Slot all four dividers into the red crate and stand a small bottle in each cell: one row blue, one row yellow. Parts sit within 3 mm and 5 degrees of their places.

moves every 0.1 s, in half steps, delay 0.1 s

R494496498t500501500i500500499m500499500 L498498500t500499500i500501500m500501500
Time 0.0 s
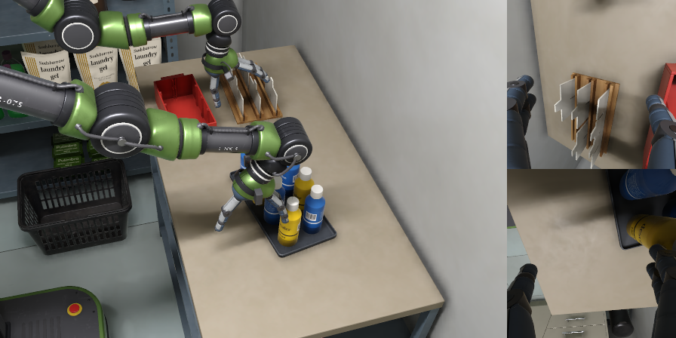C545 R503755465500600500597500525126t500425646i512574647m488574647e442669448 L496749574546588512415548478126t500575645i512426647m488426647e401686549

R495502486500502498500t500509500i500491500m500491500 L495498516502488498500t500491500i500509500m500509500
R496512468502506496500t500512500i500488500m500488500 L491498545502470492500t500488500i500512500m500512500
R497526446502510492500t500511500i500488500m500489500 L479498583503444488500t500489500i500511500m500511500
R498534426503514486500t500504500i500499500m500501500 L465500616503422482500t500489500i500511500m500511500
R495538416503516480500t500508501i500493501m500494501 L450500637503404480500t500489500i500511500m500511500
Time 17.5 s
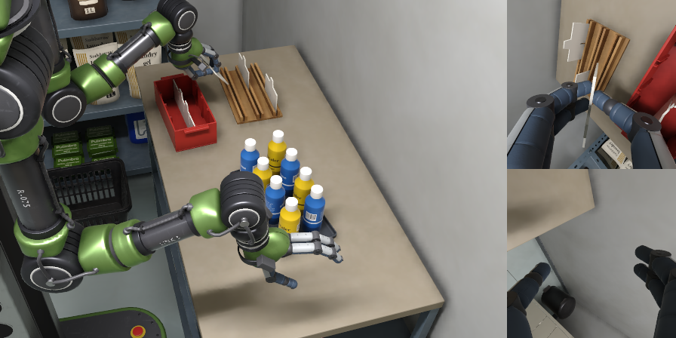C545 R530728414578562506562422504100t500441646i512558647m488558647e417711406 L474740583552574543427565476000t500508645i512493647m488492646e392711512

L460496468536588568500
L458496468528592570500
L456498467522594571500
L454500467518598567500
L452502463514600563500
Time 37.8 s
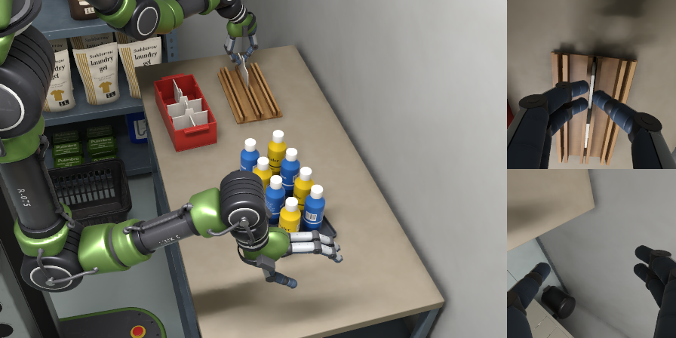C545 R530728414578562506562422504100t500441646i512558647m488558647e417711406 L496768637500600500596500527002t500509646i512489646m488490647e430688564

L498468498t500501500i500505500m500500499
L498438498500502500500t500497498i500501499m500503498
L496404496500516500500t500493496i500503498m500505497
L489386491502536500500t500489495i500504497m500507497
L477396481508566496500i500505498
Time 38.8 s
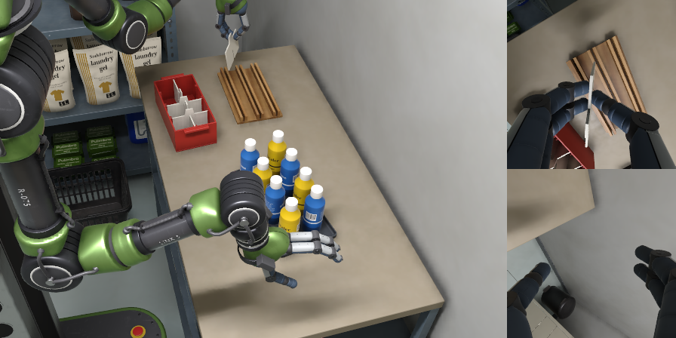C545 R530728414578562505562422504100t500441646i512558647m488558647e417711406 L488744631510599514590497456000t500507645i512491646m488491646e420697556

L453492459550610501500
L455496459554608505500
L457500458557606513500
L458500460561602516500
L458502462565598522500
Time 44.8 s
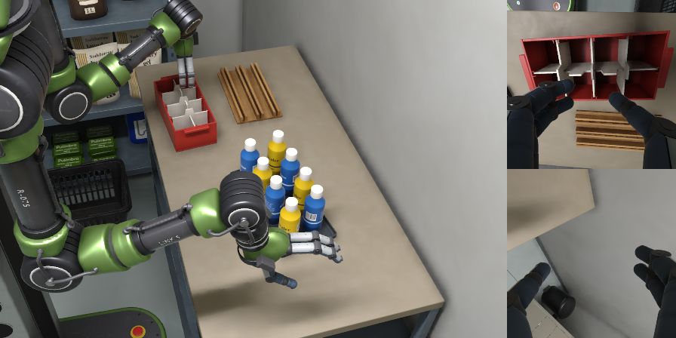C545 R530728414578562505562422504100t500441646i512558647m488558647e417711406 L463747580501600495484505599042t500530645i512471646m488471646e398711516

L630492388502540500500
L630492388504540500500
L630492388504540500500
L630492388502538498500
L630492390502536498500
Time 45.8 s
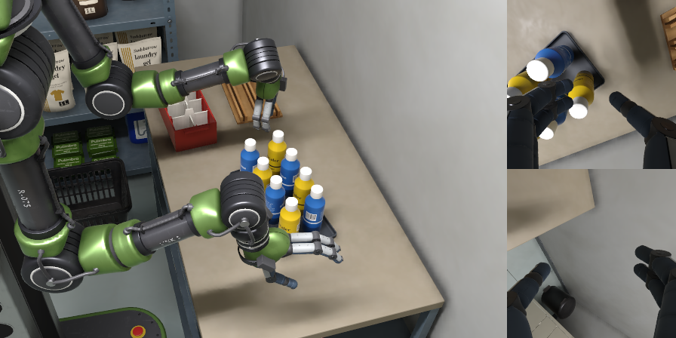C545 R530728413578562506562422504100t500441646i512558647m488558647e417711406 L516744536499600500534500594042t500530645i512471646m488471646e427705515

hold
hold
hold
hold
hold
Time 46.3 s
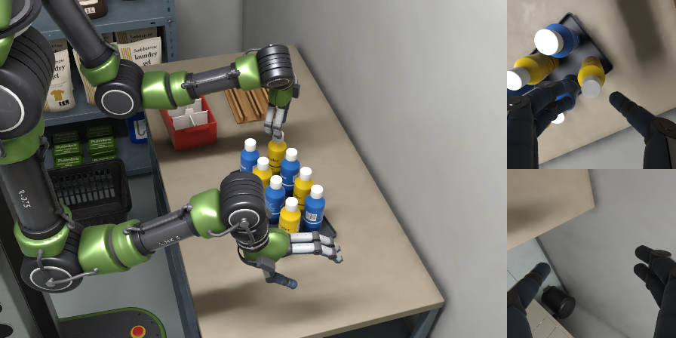C545 R530728413578562506562422504100t500441646i512558647m488558647e417711406 L520744532500600500535500594042t500530645i512471646m488471646e429705515

hold
hold
L498498502
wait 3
L498518500t500496500i500504500m500504500
L498538498502502500500t500495500m500505500
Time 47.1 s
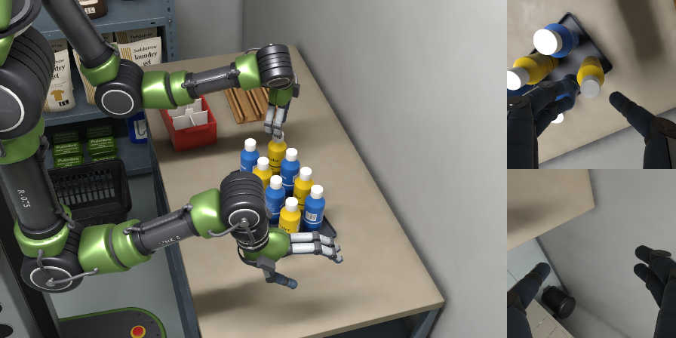C545 R530728413578562506562422504100t500441646i512558647m488558647e417711406 L520745533500600499535501594041t500529645i512471646m488472646e429705515

L498546498t500495500i500504500
L498540498t500495500i500504500m500505500
L498524500t500495500i500504500m500505500
Lt500495500i500504500m500505500
Lt500495500i500504500m500505500
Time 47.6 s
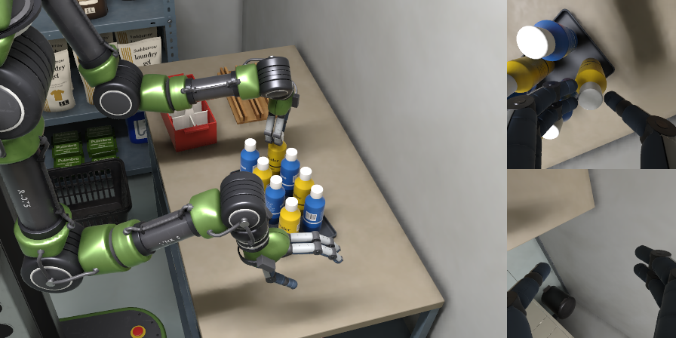C545 R530728413578562506562422504100t500441646i512558647m488558647e417711406 L520752532500600500536500593028t500522645i512477646m488478646e428705515

Lt500495500i500504500m500505500
Lt500500501i500504500m500505500
Lt500501500i500504500m500499500
Li500504500
Lt500497499i500499500m500502499
Lt500491497i500503499m500507498
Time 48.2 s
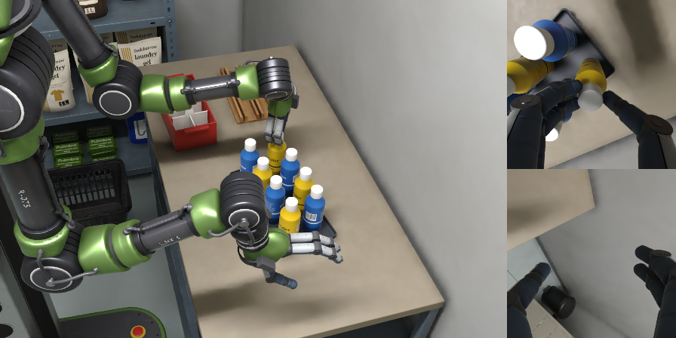C545 R530728413578562506562422504100t500441646i512558647m488558647e417711406 L520752532500600500536500593022t500520646i512481647m488481647e428705515

L498494500t500486495i500507497m500511497
L496472500t500489496m500509497
L492444504500498500500t500489496i500509497m500510497
L477410519t500488496i500510497m500512497
L456390537500496500500m500512496
L430396562500494500500t500486494i500511496m500513495
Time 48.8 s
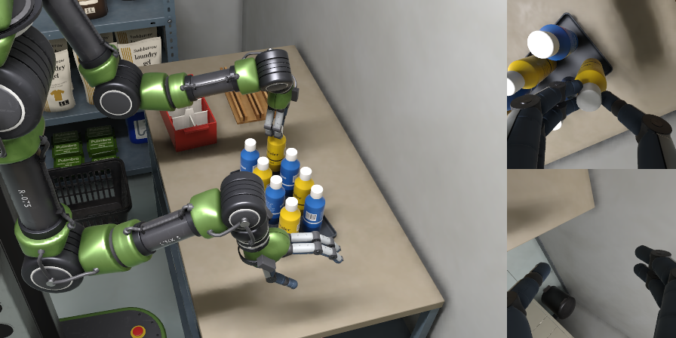C545 R530728413578562506562422504100t500441646i512558647m488558647e417711406 L518742534500600500535500594019t500518645i512482646m488482647e427705515

L407416582500494500500t500485494i500512496m500514495
L390442597500492500500
L382464603500492500500
L380476605500492500500
L380482605500492502500
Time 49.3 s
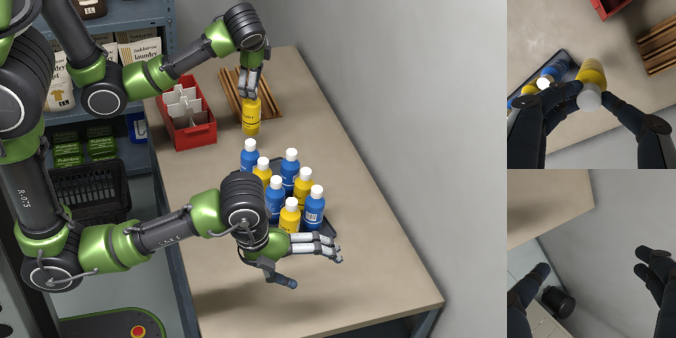C545 R530728413578562506562422504100t500441646i512558647m488558647e417711406 L498728552501600500530500595018t500517645i512482646m488483647e414709519

L380484605500492502500
L380486605500492502500
L378486605502492500500
L378486605502492500500
L378486605502492500500
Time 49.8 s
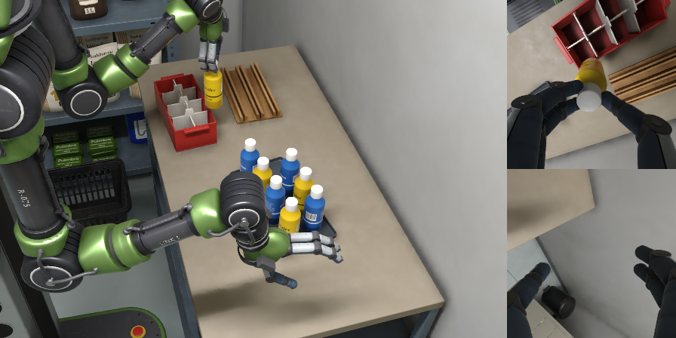C545 R530728414578562506562422504100t500441646i512558647m488558647e417711406 L470725577501600499524500597018t500517645i512482646m488482647e402711519

L380488603502492502500
L384492601502494502500
L389502595502494502500
L412514575
L439522552
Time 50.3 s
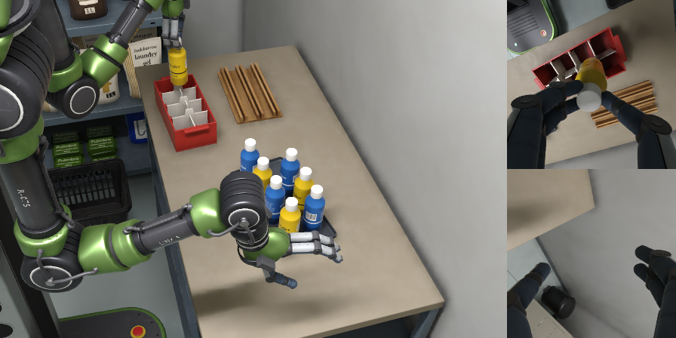C545 R530728414578562506562422504100t500441646i512558647m488558647e417711406 L448724596500600500520500598018t500517645i512482646m488483647e399711520

L467518526
hold
hold
L498498498
hold
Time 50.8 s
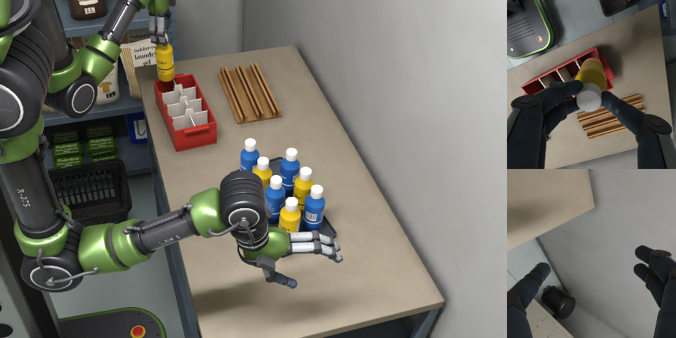C545 R530728414578562506562422504100t500441646i512558647m488558647e417711406 L442727602500600500520500598018t500517645i512482646m488482647e398711519

hold
hold
hold
hold
L498496496
hold
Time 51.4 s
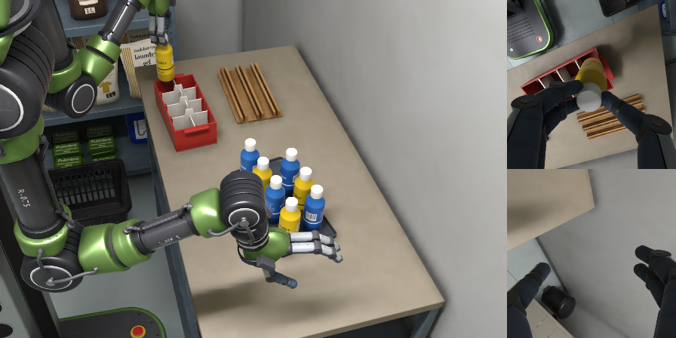C545 R530728414578562506562422504100t500441646i512558647m488558647e417711406 L442727601500600500520500598018t500517645i512482646m488482647e398711519

hold
Lt500486495i500512495m500514494
hold
hold
L498510500496500500500
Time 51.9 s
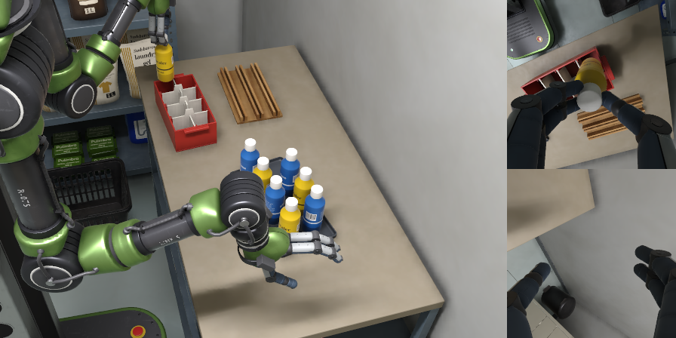C545 R530728414578562506562422504100t500441646i512558647m488558647e417711406 L442727601500600500520500598018t500518645i512483646m488483646e398711519

L498524500494498498500
L498542500494500498500
L498556500496500500500
L498568498
L498578498
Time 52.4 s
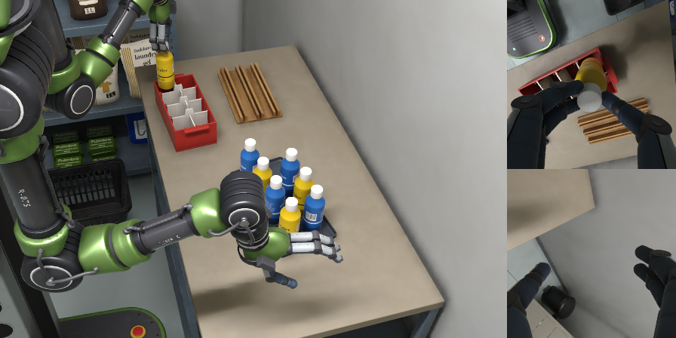C545 R530728414578562506562422504100t500441646i512558647m488558647e417711406 L442736602500600497519503598018t500518645i512483646m488483646e397711517

L498578496
L498574498
L498558498
L498540498
L498520498
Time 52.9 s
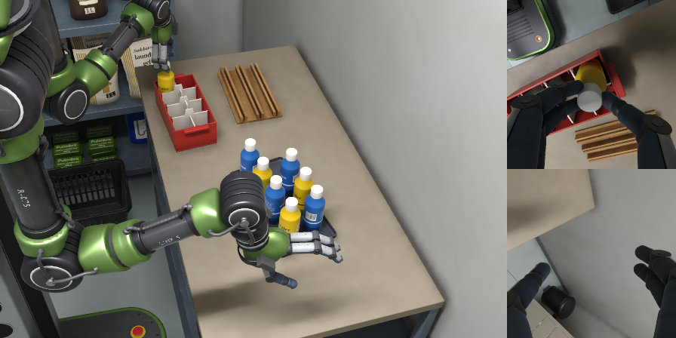C545 R530728414578562506562422504100t500441646i512558647m488558647e417711406 L442751601499600497519504598018t500518645i512483646m488483646e394711514

hold
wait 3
L498496500
L498496498502500498500
L496496498506500496500
L496496496
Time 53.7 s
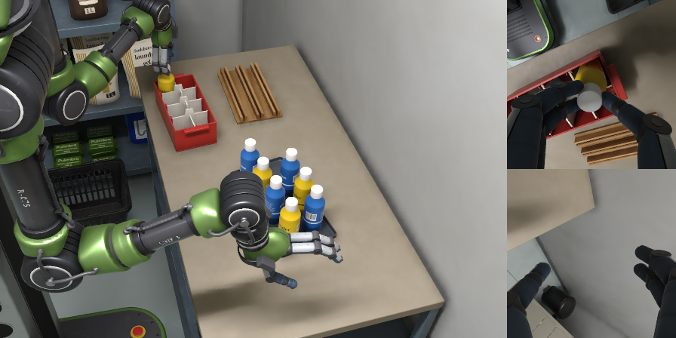C545 R530728414578562506562422504100t500441646i512558647m488558647e417711406 L442752601500600497519503598018t500518645i512483646m488483646e394711513

hold
hold
hold
hold
L500502500500502500500t500493498i500506498m500507498
L500504500500504500500t500500501i500501500m500501500
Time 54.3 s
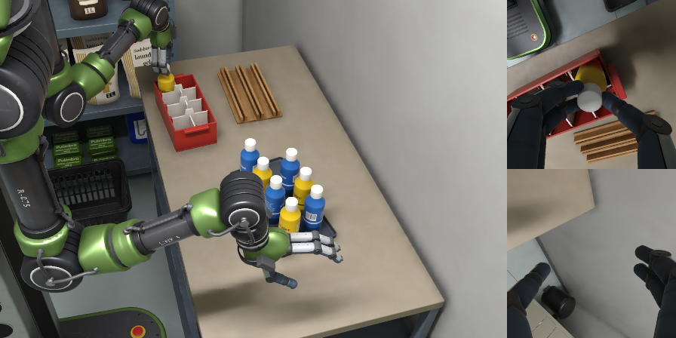C545 R530728414578562506562422504100t500441646i512558647m488558647e417711406 L442752601501600499520500598019t500518645i512483646m488483646e393711512

L498502498t500501500i500498500m500498500
L498500498t500503500i500497500m500497500
L498498498t500503499i500496500m500496500
L498490500t500509500i500492500m500492500
L498468500t500509500i500492501m500491500
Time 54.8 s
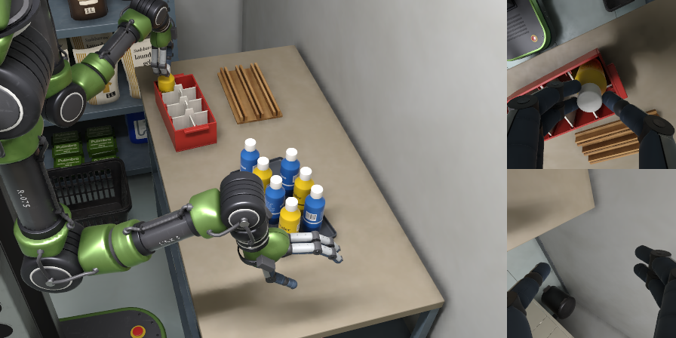C545 R530728414578562506562422504100t500441646i512558647m488558647e417711406 L442752601501600499521500598028t500523645i512478646m488478647e393711512

L502442494
L522422467500504500500
L546418435500508500500i500498500
L572440404500512502500
L587468385500512502500
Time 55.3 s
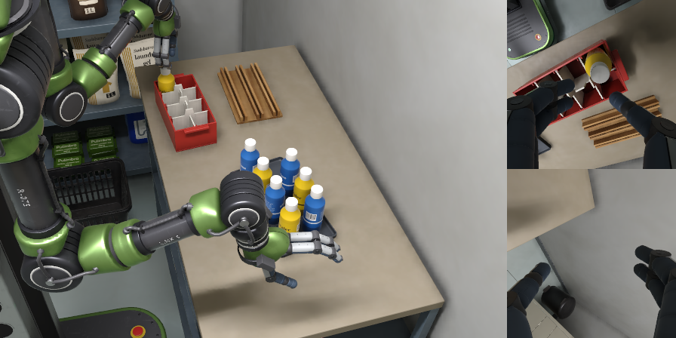C545 R530728414578562505562422504100t500441646i512558647m488558647e417711406 L449738593501600500525500597042t500530646i512472647m488471647e393711512

L595494374500514500500
L596506370498516500500
L596512370498518500500
L598516370498518500500
L598518370500518500500
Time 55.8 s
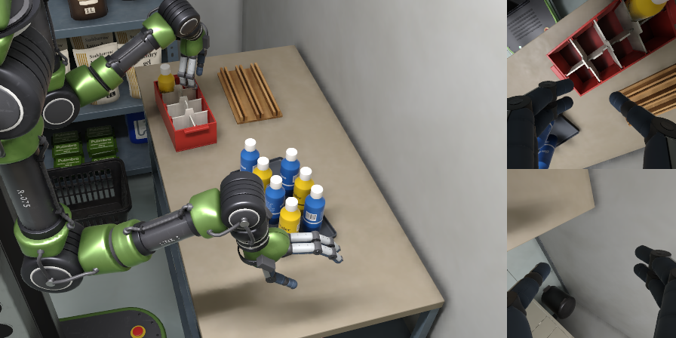C545 R530728413578562505562422504100t500441646i512558647m488558647e417711406 L470739566500600500536500593042t500530646i512471647m488471647e391711512

L598518370500518500500
L598516370498518498500
L598516370498516498500
L599516372498514498500
L591514380498512500500
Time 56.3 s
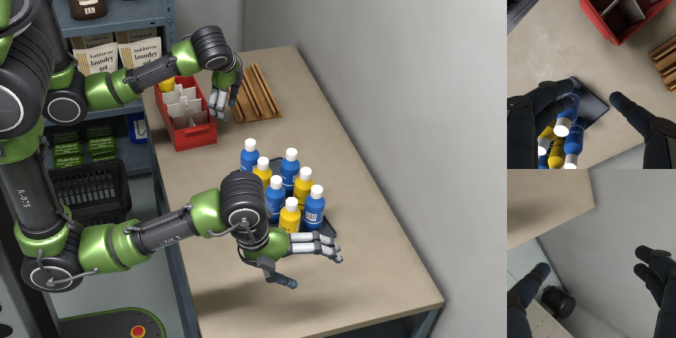C545 R530728413578562505562422504100t500441646i512558647m488558647e417711406 L491742539500600501547500588042t500530646i512471647m488471647e401711515

L574512401498510500500
L554508427
L531504456
hold
hold
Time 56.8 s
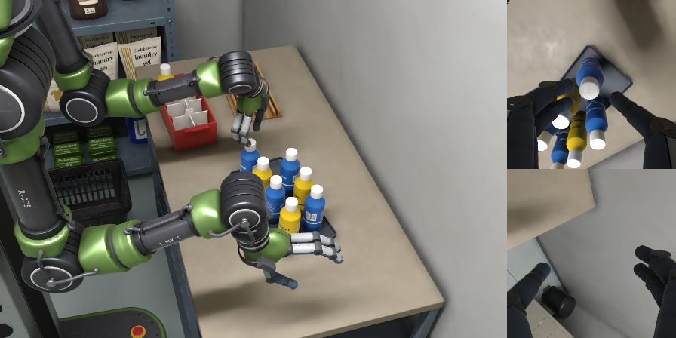C545 R530728413578562506562422504100t500441646i512558647m488558647e417711406 L503744524499600500551500586042t500530646i512471647m488471647e411710513

hold
hold
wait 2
L498500502
hold
hold
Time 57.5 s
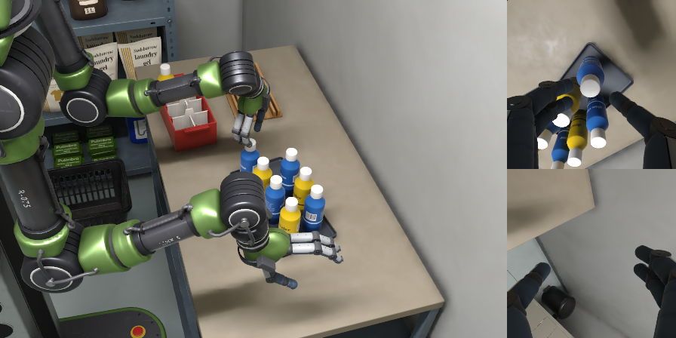C545 R530728413578562506562422504100t500441646i512558647m488558647e417711406 L503744524499600500551501586042t500530646i512471647m488471647e411710513

hold
L496518500502502498500t500496500i500504500m500504500
L496536498t500495500i500505500m500505500
L494544496t500495500i500505500m500505500
L496538498t500495500i500505500m500505500
L498524498t500495500i500505500m500505500
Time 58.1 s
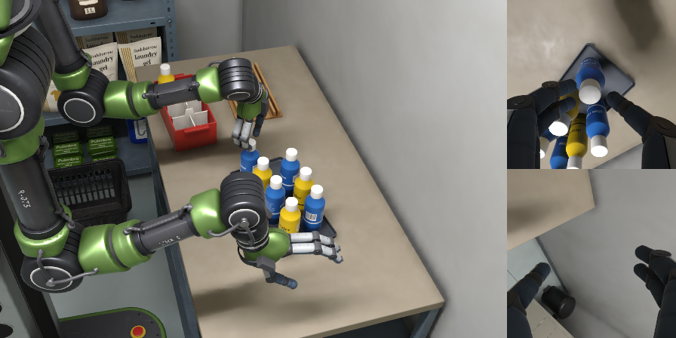C545 R530728413578562506562422504100t500441646i512558647m488558647e417711406 L502750524500600501551499586033t500525646i512476647m488475647e408710514

Lt500495500i500505500m500505500
L498502500t500495500i500505500m500505500
Lt500495500i500505500m500505500
Lt500499500i500505500m500505500
Lt500498499i500501499m500501499
